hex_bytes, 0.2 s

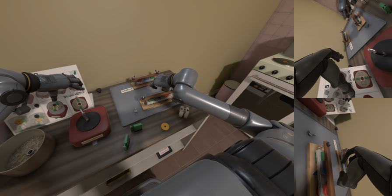R 76 384 471, 8 86 51, -89 -17 43, 13, tips 17 26 107, 26 66 109, 6 43 75, -13 41 66. L -371 312 353, -30 86 42, -73 8 -67, 96, tips 17 13 122, 29 -106 123, 6 -107 125, -18 -107 121. Base. Camera 509, 0 70 71, 100 0 0

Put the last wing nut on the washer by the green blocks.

9E995178B7D9803781DD5800800800800800800800800800800800800800800800800800800000800800800800800800800800800800800800800800800
